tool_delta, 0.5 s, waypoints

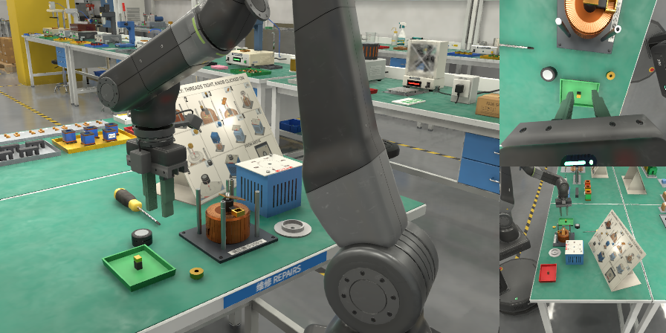R -162 351 800, 0 100 0, 77 0 -63, 34. Base. Camera 469, 0 32 95, 100 -1 0

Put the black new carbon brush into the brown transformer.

R455483555500500521500 B500500500
